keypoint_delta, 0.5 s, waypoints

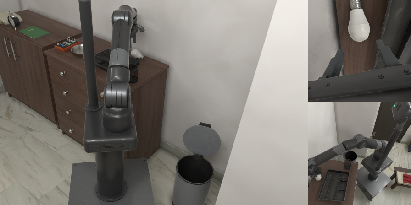R -106 858 1888, 5 100 8, -32 9 -94, 74. Camera 1780, 3 58 81, 100 -6 0

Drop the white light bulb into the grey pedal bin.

R530554502496508480479493486
